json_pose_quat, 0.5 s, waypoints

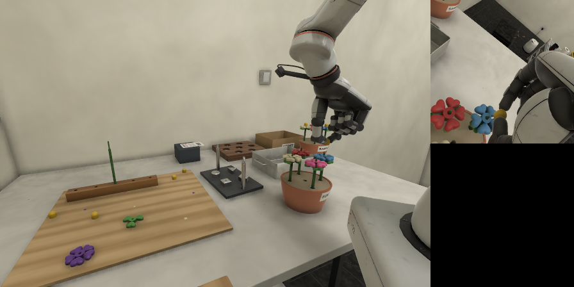R 203 -341 200, 1 1 -100, -68 -73 -2, 4, tips 25 48 154, 26 83 157, 9 63 92, -15 60 82, -31 59 74. Base. Camera 290 298 365, 37 -89 -27, -92 -38 -1
{"arm": {"position": [0.203, -0.341, 0.200], "rotation": [0.007, -0.931, 0.366, -0.005], "gripper": 0.004, "thumb": [0.025, 0.048, 0.154], "index": [0.026, 0.083, 0.157], "middle": [0.009, 0.063, 0.092], "ring": [-0.015, 0.060, 0.082], "little": [-0.031, 0.059, 0.074]}, "base": [0.000, 0.000, 0.000]}

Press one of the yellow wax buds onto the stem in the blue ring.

{"arm": {"position": [0.198, -0.345, 0.200], "rotation": [0.000, -0.930, 0.367, 0.000], "gripper": 0.000, "thumb": [0.025, 0.051, 0.153], "index": [0.027, 0.079, 0.156], "ring": [-0.015, 0.060, 0.081], "little": [-0.030, 0.058, 0.075]}}
